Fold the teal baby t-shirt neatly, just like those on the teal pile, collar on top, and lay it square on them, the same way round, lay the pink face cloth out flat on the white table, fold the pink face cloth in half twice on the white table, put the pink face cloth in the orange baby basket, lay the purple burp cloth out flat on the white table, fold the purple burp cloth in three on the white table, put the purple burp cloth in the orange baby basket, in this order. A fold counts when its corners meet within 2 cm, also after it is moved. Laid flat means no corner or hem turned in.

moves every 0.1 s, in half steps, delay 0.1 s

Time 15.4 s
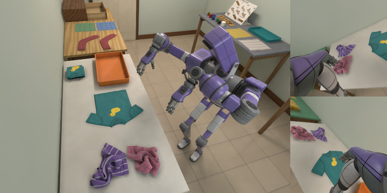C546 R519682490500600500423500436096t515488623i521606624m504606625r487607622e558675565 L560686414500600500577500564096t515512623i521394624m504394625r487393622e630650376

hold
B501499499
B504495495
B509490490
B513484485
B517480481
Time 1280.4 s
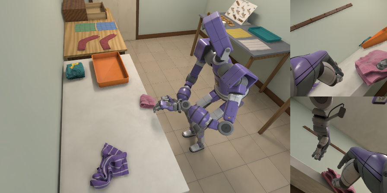C546 R548757481406509467492400497020t515523625i515572626m507544574r490540566e628753561 L537744456436577504577564495000t514457623i522449626m504450625r487449622e646726405

R497496493 L467496521497512475500
R495498492500502500500 L467500521497512475500
R493498493 L467504521497512475500
R494498491 L467508521496510476500e440458511
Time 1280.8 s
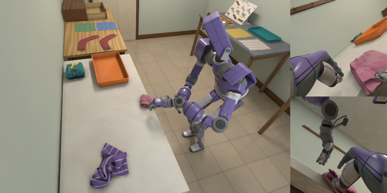C546 R548756480406509468491400497020t515523625i515572626m507544574r490540566e628753559 L530744460451587507586549487000t514457623i522449626m504450625r487449622e633717405

R494498491500502500500 L469512523496510476500
R494498491 L471514522495510478500
R495498492 L475514520496510481500
R497498493 L481510514497508486500
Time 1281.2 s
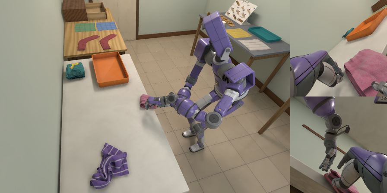C546 R546755478405509469491400497020t515523625i515572626m507544574r490540566e627753557 L524747465468594507592533479000t514457622i522449626m504450625r487449622e621710408

R498498496 L486508510498506492500t501498500
hold
R498500499
hold
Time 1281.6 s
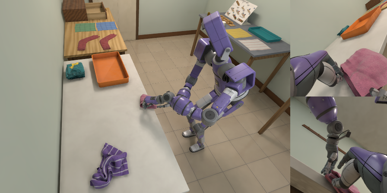C546 R546755477405509469491400497020t515523625i515572626m507544574r490540566e627753556 L521749467475596507593526474000t514457623i522449626m504450625r487449622e616707411

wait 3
L500502500
hold
L500502500
hold
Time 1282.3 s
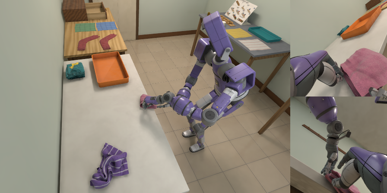C546 R546755477405509469491400497020t515523625i515572626m507544574r490540566e627753556 L522749467474596507593527475000t514457623i522449626m504450625r487449622e616707411

hold
L500502500
L500504500498500499500
L500508500
L502510501
L502512501501500498500
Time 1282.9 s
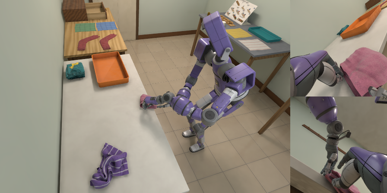C546 R546755477405509469491400497020t515523625i515572626m507544574r490540566e627753556 L522750467475597506593526474000t514457623i522449626m504450625r487449622e616708411

L500510500
L500510500
L500512500t501496499i499507498m500505499r500504500
L500510500t502484493i498514494m501509497
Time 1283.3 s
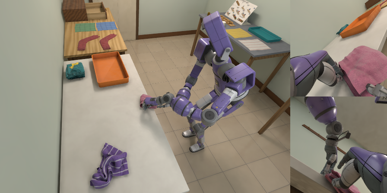C546 R546755477405509469491400497020t515523625i515572626m507544574r490540566e627753556 L522752467475597507593525474000t514457623i522449626m504450625r487449622e616709412

L500508500t504472486i497520490m501512495
Lt505470484i497521490m501511494
L500500500
Lt505472485i497521489
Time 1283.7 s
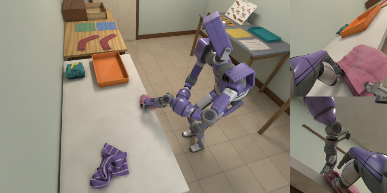C546 R546755477405509469491400497020t515523625i515572626m507544574r490540566e627753556 L522753467475597507593526474000t515455622i522451625m507452626r487453622e616709412

hold
hold
Lt505472485
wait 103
L500502500499502502500
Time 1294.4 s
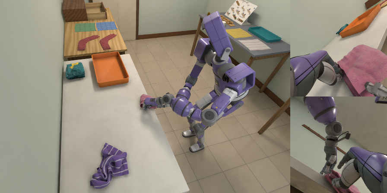C546 R546755477405509469491400497020t515523625i515572626m507544574r490540566e627753556 L522753467475597507593526475000t514454622i521450625m506452626r487453622e616709412

hold
hold
L500502500
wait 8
R498500499t500505499i500496499
R497500498500502500500t501510498i501492498m500500499r500500499
